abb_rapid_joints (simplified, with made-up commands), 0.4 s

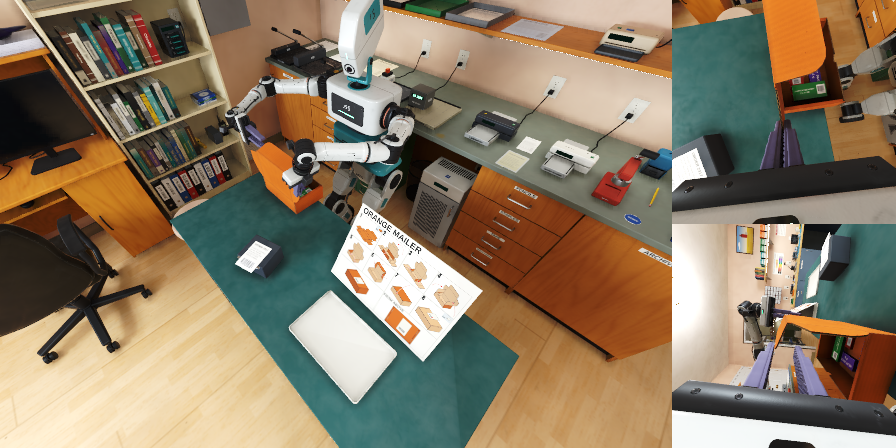R joints 86 56 -92 80 0 65 -3, 527 -130 225, 3 100 -2, -4 -2 -100, 35. L joints 103 30 -89 58 -66 93 -60, 581 164 164, -3 -36 -93, -100 3 2, 2. Torso joints 311. Base. Camera 1013 851 920, -43 -47 -77, -72 69 -2
T_ROB_R: MoveAbsJ [85.8,56.5,-91.6,79.8,-0.4,64.7,-2.8], v10, fine, tool0;
T_ROB_R: g_MoveTo 35.3;
T_ROB_L: MoveAbsJ [102.9,30.0,-88.6,58.0,-65.6,93.3,-59.9], v10, fine, tool0;
T_ROB_L: g_MoveTo 2.3;
Set_torso [310.9];
Set_base [0.0,0.0,0.0];

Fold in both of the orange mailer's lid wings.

T_ROB_R: MoveAbsJ [94.9,59.2,-92.7,77.3,-19.7,69.9,-14.5], v150, fine, tool0;
T_ROB_R: g_MoveTo 39.3;
T_ROB_L: MoveAbsJ [102.8,29.9,-88.6,57.8,-65.6,93.3,-60.1], v10, fine, tool0;
T_ROB_L: g_MoveTo 0.2;
Set_base [0.1,0.0,0.0];
